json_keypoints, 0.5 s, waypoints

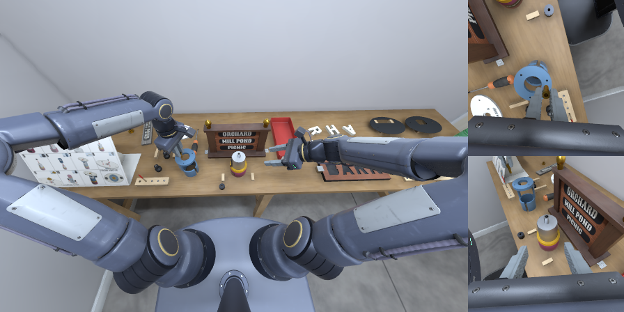R 374 -165 217, 33 71 -62, 91 -42 0, 60. L 412 194 217, 0 0 -100, -90 43 0, 12. Base. Head -3 56. Camera 43 -4 728, 55 -3 -83, -6 -100 0
{"right": {"points": [333.6, -250.9, 291.2, 337.5, -148.6, 217.1, 409.8, -182.2, 217.3]}, "left": {"points": [412.4, 193.9, 337.3, 397.7, 201.0, 217.4, 426.5, 187.1, 217.3]}, "base": [0.0, 0.0, 0.000], "head": [-0.056, 0.983]}

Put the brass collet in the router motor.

{"right": {"points": [333.6, -251.3, 291.2, 337.5, -149.0, 217.0, 409.8, -182.5, 217.3]}, "left": {"points": [436.0, 0.7, 334.9, 426.3, 4.4, 214.9, 445.0, -2.9, 214.8]}}
